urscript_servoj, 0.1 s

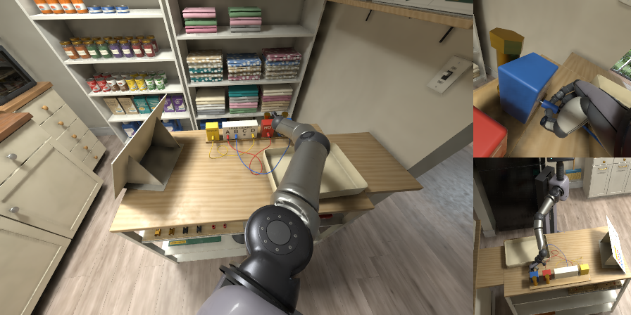R joints 84 94 60 51 64 54 -50, 203 -788 886, 25 -35 -90, -80 -60 1, 2, tips 14 27 90, 16 46 91, 5 38 53, -9 36 47. Torso joints 801. Base. Head -58 49. Camera 89 -68 1472, 35 -56 -75, -85 -52 0
servoj([1.4728, 1.6351, 1.0477, 0.8819, 1.1108, 0.9428, -0.8657])
rq_move(248)
set_thumb([0.014, 0.027, 0.090])
set_index([0.016, 0.046, 0.091])
set_middle([0.005, 0.038, 0.053])
set_ring([-0.009, 0.036, 0.047])
set_torso([0.801])
set_base([0.000, 0.000, 0.0000])
set_head([-1.0197, 0.8522])

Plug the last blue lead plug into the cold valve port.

servoj([1.4595, 1.5948, 1.0231, 0.8223, 1.1664, 0.9163, -0.8895])
rq_move(255)
set_thumb([0.018, 0.047, 0.079])
set_index([0.020, 0.028, 0.078])
